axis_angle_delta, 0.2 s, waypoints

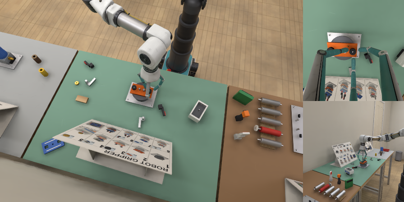R 546 -91 86, 1 0 -100, 42 91 0, 38, tips 0 -26 199, 22 13 200, -22 13 199. Base. Camera 924 12 875, -38 -9 -92, -29 96 2

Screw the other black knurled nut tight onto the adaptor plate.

position: 0.0 0.1 -0.1; rotation: -0.01 0.02 1.00 37.5; gripper: 3.9; thumb: 0.0 0.0 0.0; index: 0.0 0.0 0.0; middle: 0.0 0.0 0.0
base: 0.0 0.0 0.0
